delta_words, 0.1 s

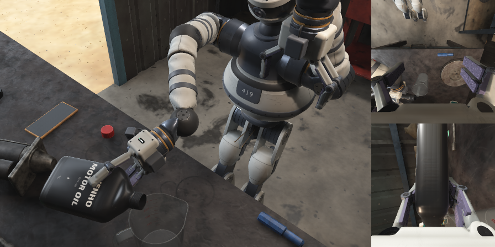R -179 616 431, -75 23 -63, 21 97 10, 57. L 213 447 549, 0 100 0, 75 0 -66, 120. Camera 793, 0 70 71, 100 1 0

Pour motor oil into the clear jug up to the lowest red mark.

R right 1 up 2 tipaway 1 tipleft 1 close 10 L right 0
